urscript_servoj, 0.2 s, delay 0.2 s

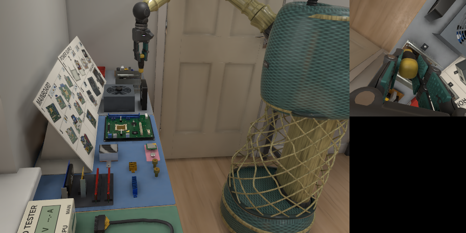R joints 128 30 40 93 -56 -64 -75, 805 -206 202, -1 -1 -100, 91 42 -1, 28. Torso joints 579. Base. Camera 808 1332 638, -12 -88 -45, -99 10 7
servoj([2.2316, 0.5299, 0.6897, 1.6305, -0.9737, -1.1231, -1.3042])
rq_move(190)
set_torso([0.579])
set_base([0.000, 0.000, 0.0000])

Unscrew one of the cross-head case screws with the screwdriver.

servoj([2.2902, 0.4806, 0.5998, 1.6325, -0.8817, -1.0745, -0.7845])
rq_move(255)
set_base([0.000, 0.000, 0.0005])
